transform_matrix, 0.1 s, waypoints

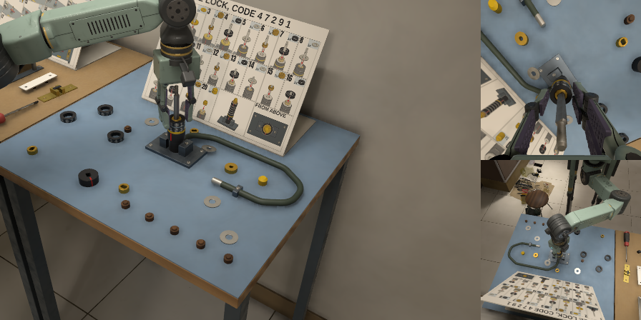R 797 -96 99, 0 0 -100, -82 57 0, 42. Base. Camera 80 -643 679, 70 37 -61, 52 -85 8
matrix: -0.570 -0.821 0.002 0.797 -0.821 0.570 0.000 -0.096 -0.001 -0.002 -1.000 0.099; gripper: 0.042
base: 0.000 0.000 0.000

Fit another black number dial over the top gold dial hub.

matrix: -0.577 -0.817 0.002 0.797 -0.817 0.577 -0.001 -0.096 0.000 -0.002 -1.000 0.099; gripper: 0.048
